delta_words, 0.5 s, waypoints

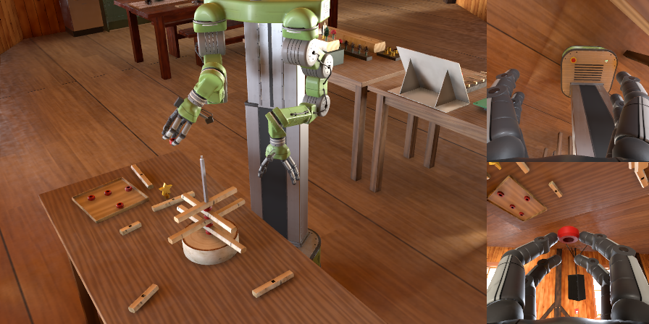R -288 732 1530, -63 77 -10, 17 1 -99, 27, tips 18 -20 147, 18 23 147, -18 17 146, -18 -18 147. L 85 1041 1754, 0 100 0, -89 0 46, 126, tips 18 74 147, 18 -74 147, -18 -74 147, -18 74 147. Base. Camera 1131, -3 48 88, 100 6 0

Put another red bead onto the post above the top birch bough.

R right 101 up 14 near 99 ccw 6 close 4t500501500i500498500m500500500r500500500 L right 0 tipaway 0
